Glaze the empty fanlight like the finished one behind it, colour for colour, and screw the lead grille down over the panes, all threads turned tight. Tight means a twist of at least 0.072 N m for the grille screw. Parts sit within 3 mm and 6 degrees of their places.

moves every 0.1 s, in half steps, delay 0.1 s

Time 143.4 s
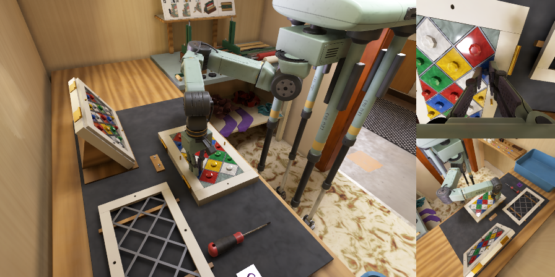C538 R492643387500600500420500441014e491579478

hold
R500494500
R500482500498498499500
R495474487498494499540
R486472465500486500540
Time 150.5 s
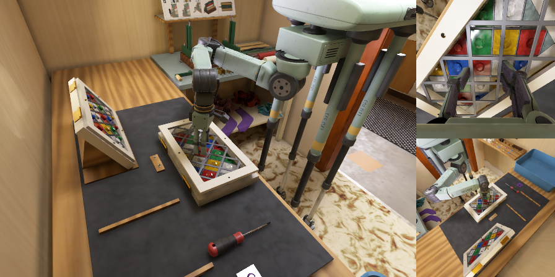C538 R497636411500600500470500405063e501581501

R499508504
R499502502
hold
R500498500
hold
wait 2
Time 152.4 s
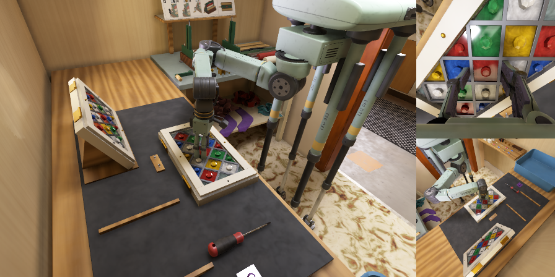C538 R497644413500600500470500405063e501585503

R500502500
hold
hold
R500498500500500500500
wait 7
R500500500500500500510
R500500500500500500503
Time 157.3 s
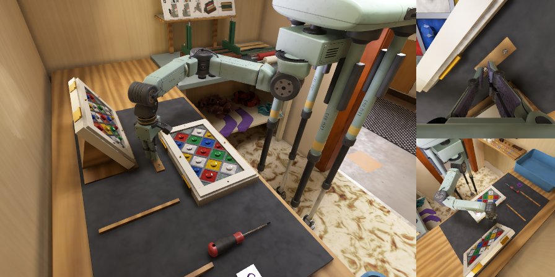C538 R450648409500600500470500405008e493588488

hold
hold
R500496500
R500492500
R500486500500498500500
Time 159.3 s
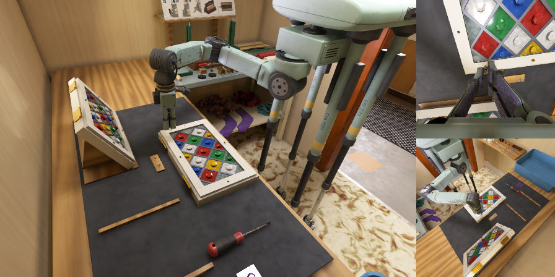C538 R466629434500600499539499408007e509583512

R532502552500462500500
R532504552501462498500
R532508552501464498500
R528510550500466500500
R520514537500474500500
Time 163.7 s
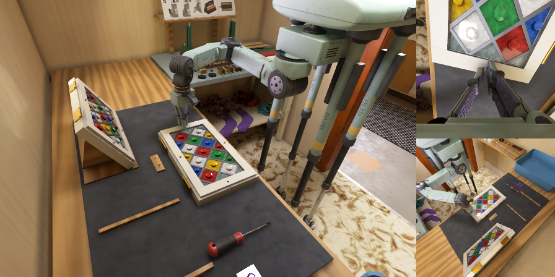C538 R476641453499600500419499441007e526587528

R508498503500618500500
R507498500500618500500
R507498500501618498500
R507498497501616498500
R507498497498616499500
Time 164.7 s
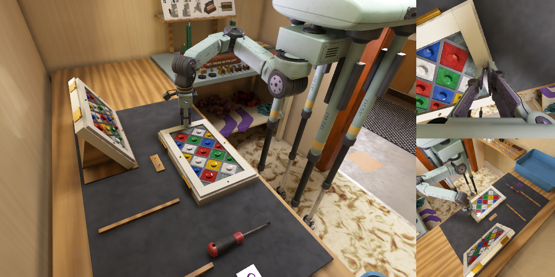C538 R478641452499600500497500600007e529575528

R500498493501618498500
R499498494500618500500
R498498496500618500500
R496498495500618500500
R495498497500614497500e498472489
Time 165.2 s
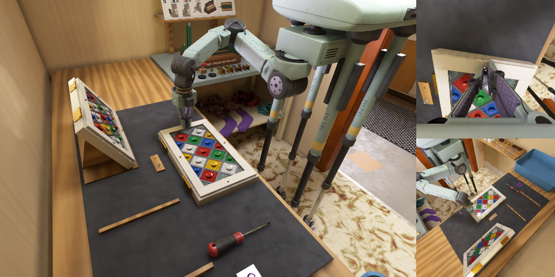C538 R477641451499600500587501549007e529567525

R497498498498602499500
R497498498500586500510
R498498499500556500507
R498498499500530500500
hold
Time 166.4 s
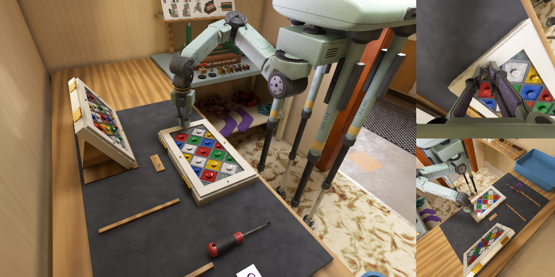C538 R477641451500600500598500482015e528561522

R506500502500398500500e500538517
R505500503498388499500
R505502503498384499500
R505500503500382500500
R504500505499382502500
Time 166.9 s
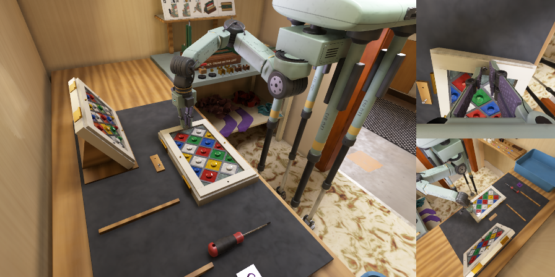C538 R478641451501600500573500568015e528569525

R501500506499384502500
R501500506500380500500
R501500506500382500500
R498500506500384500500
R495500507500382500500
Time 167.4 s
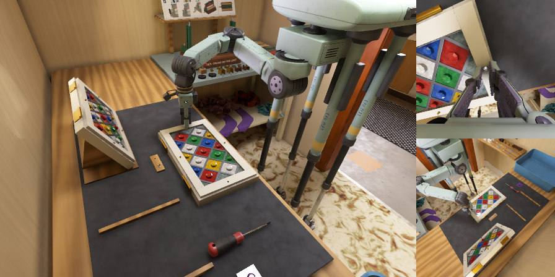C538 R479641452500600500474500596015e528576528

R495500504500380500500
R496500502500382500500e494528501
R495500504500384500500
R492500501498384499500
R493500500498382499500
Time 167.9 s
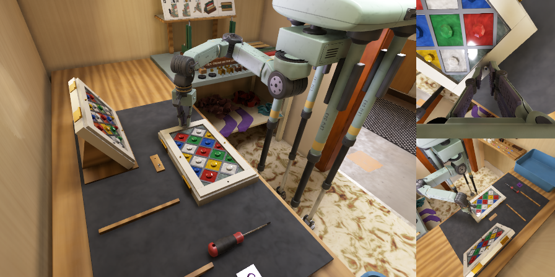C538 R477641454500600500402500522015e528583528

R494502498499382502500
R495502497499382502500
R495500497500382500500
R496500495500382500500
R497500493500382500500
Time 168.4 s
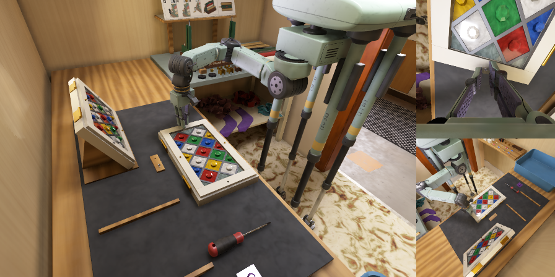C538 R476641453501600500435500424015e526588528

R499500494500380500500
R500500493499382502500
R500500493499382502500
R502500494500396500500
R502500497500416500485
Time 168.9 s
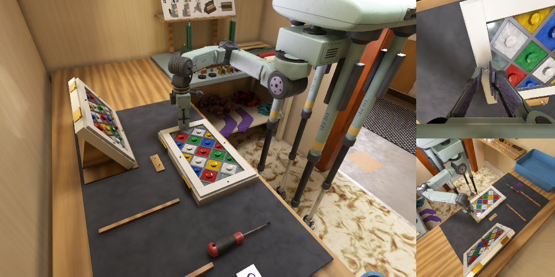C538 R475641451500600500537500407015e524591527

R501500498500444500500
R501500498500470500500
hold
hold
hold
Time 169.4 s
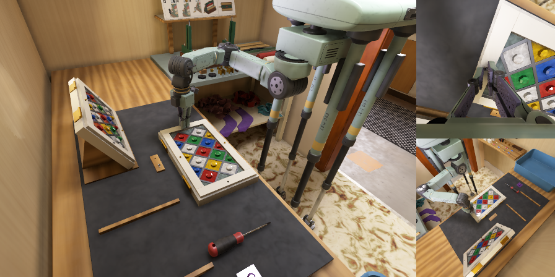C538 R476641451500600500574500433008e523592526

hold
hold
R499500502500528500500e500504500
R499498502500558500500
R498498503500586500500
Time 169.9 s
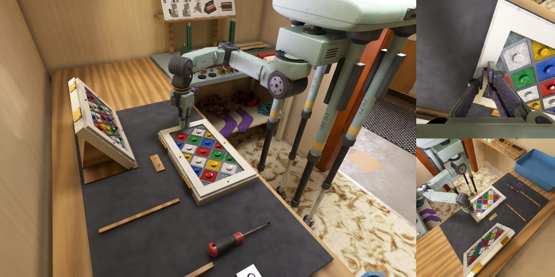C538 R476641451500600500564500423007e524593526

R498498506500602500500
R498498506500612500500
R500498507500618500500
R503498507500620500500
R504498505501618498500e507488505
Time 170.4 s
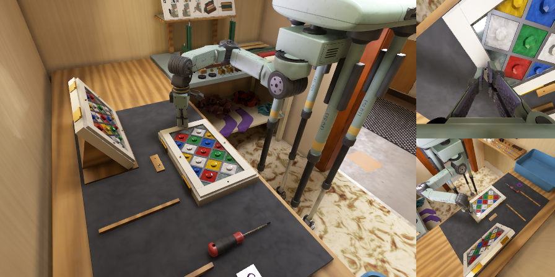C538 R475641452500600500483500401007e525590527

R504498505501618498500
R505498503500618500500
R507498505500618500500
R506498502501618498500
R507498500501616498500
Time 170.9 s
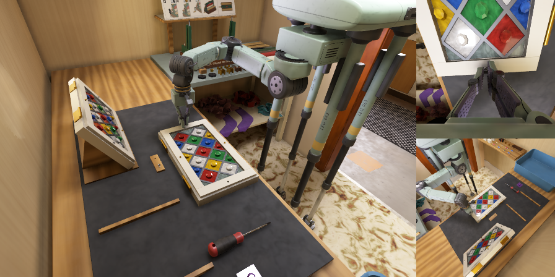C538 R476641454500600500402500480007e527584528

R507498500500620500500e506486502
R507498497500618500500
R507498497501620498500
R505498496501618498500
R503498495501616498500
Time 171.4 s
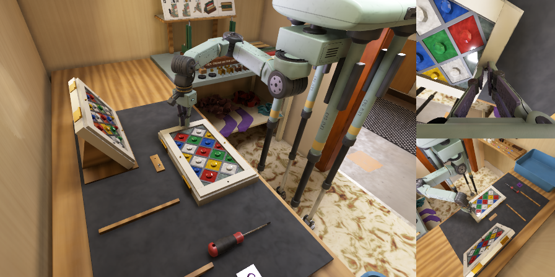C538 R478641453500600500429500570007e528581528

R503498495501616498500
R502498494500618500500
R502498494500616500500
R499498494501616498500
R499498494501618498500e497476490
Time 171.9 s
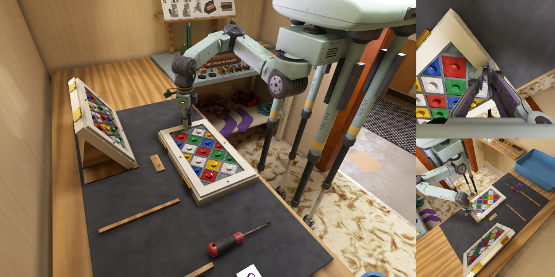C538 R478641452500600500529500596007e528573527

R496498495500618500500
R495500497500618500500
R495500497501618498500
R496500499501604498500
R496498499500584500510
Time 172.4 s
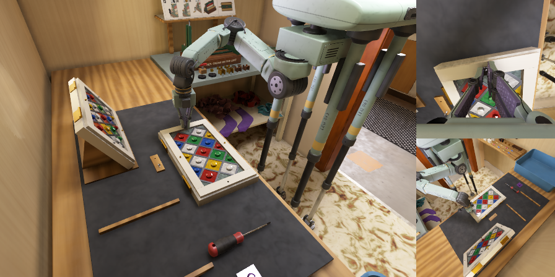C538 R477641451500600500598500519007e528565524

R497498500500554500507
R500500500500530500500
hold
hold
R499500502500500500500
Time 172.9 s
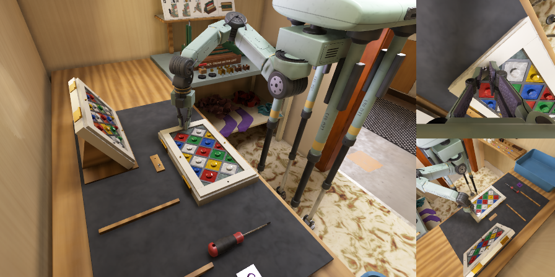C538 R477641450500600500597500474015e528561522

hold
hold
hold
R501498498500472500500
R502498497500442500500e495522507
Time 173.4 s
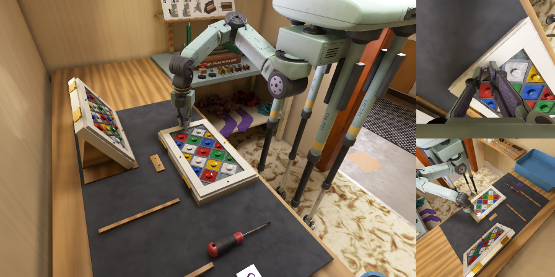C538 R476641451500600500597500476015e528561522

R504500498500416500500
R506500502500396500500
R506500502500386500500
R505500503500382500500
R504500505500382500500
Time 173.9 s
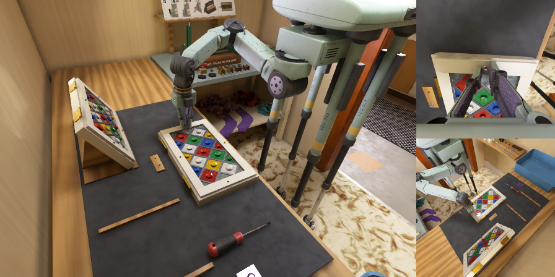C538 R478641451500600500574500568015e528569525

R504500505500380500500
R503500507500384500500e500532510
R501500506500382500500
R501502506500382500500
R498502506500382500500
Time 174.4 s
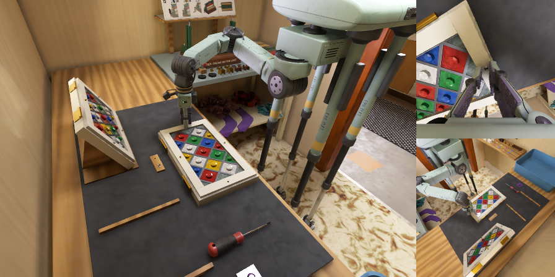C538 R478641452500600500484500599015e528576527

R497500505498384499500
R495498504498382499500
R495500504500380500500
R495500504500380500500
R494500501500382500500
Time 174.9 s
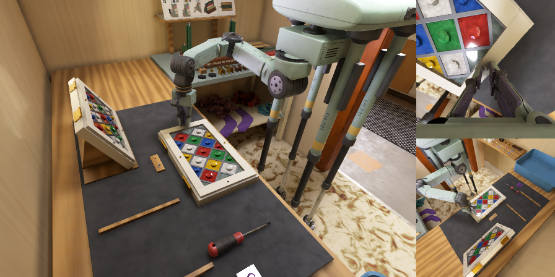C538 R477641453500600500405500532015e528582528

R493500500500382500500e494526501
R492500497500384500500
R492502497498380499500
R495500497500382500500
R498500496499384502500
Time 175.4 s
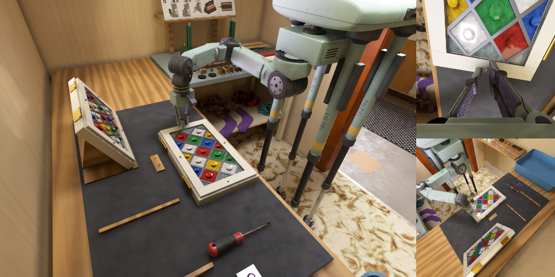C538 R475641453500600500435500424015e525588527

R499500494500382500500
R497500493500382500500
R499500492500382500500
R502500494500384500500
R503500495500400500500
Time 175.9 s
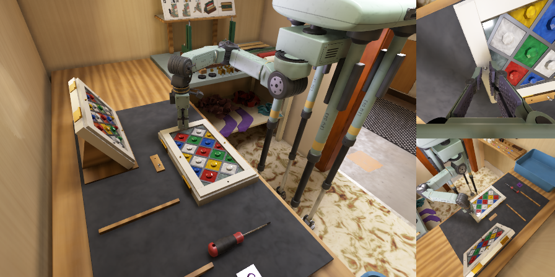C538 R475641451500600500527500404015e524591527

R502500497500416500485
R501500498500444500500
R501500498500468500500
hold
hold
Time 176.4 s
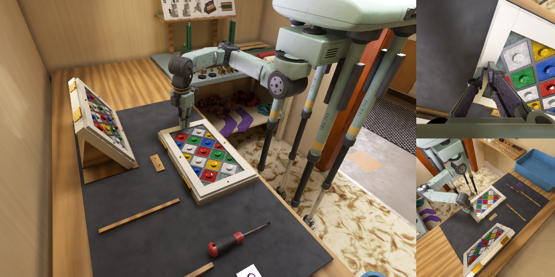C538 R476641451500600500574500433008e523592526

hold
hold
hold
R500500500498528499500
R499502502498558499500e502504501
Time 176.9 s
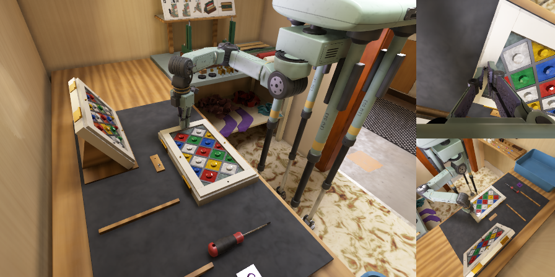C538 R476641451500600500572500431007e523592526

R499502504498584499500
R498502506500604500500
R501502506500616500500
R501502506501620498500
R503502507501616498500
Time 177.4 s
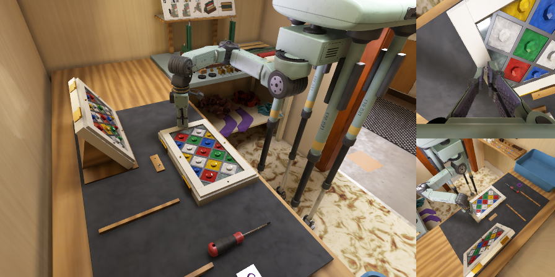C538 R475641452500600500482500402007e525590527

R504502505500616500500
R505502503500618500500
R505502503501618498500
R506502502501618498500e507490505
R507502500501618498500
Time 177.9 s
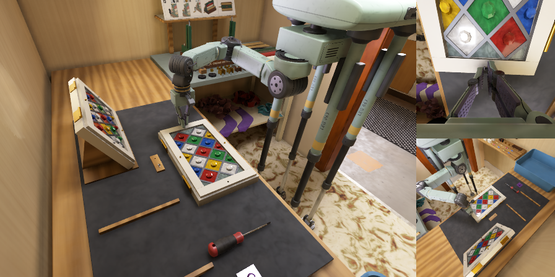C538 R476641454500600500409500459007e526586528

R507502500501620498500
R507502497501620498500
R507502497500618500500
R506502495500618500500
R505502493501618498500
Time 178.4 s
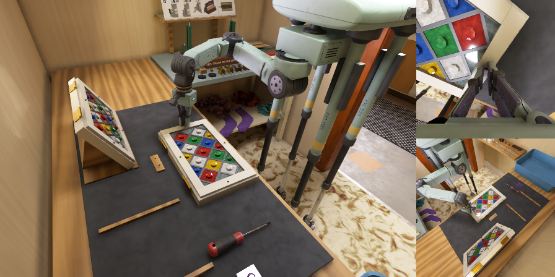C538 R478641453500600500421500562007e528582529

R505502493501618498500
R502502494501616498500e500482497
R500502493500618500500
R500502493500618500500
R497502493501618498500
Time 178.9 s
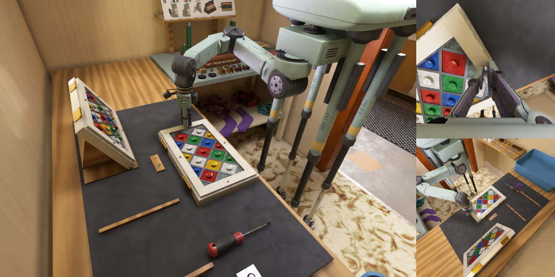C538 R478641452500600500528500596007e528574527

R496502495501618498500
R496502495500620500500
R495502497500618500500
R494502498500618500500e500474490
R496502499500604500500
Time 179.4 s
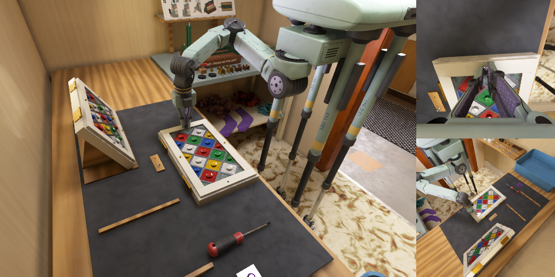C538 R477641450500600500595500531007e528567524

R496502499501586498510
R497502500501558498507
R500502500500530500500
hold
hold
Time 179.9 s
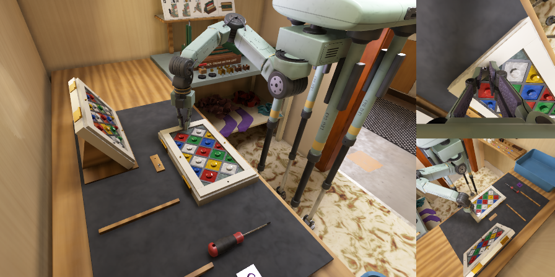C538 R477641450500600500597500474015e528562522

hold
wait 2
R500498500500472500500
R500498500500442500500
R502500501499416502500
R504500501497396500500e501538516
